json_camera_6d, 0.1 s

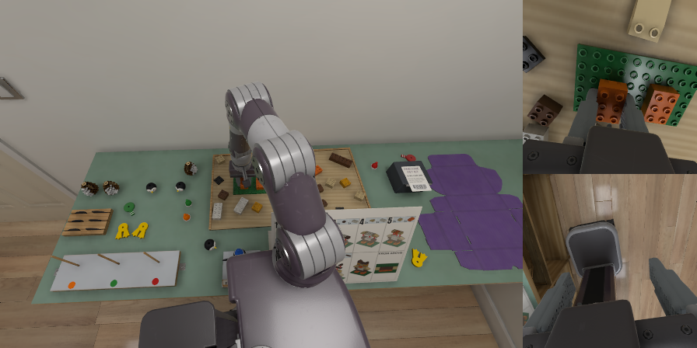R 388 492 429, 0 55 84, 16 83 -54, 94. L -70 32 960, 0 54 84, 100 -3 2, 31. Base. Head 81 57. Camera 867, 0 -55 -84
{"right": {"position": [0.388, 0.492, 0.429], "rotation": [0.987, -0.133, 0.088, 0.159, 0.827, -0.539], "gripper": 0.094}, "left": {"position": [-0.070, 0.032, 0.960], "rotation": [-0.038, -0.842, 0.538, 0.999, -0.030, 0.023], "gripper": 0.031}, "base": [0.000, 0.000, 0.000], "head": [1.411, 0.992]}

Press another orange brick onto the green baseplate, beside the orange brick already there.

{"right": {"position": [0.388, 0.492, 0.429], "rotation": [0.987, -0.132, 0.088, 0.159, 0.827, -0.539], "gripper": 0.094}, "left": {"position": [-0.069, 0.034, 0.962], "rotation": [-0.038, -0.842, 0.538, 0.999, -0.031, 0.022], "gripper": 0.021}, "base": [0.000, 0.000, 0.000], "head": [1.409, 0.992]}
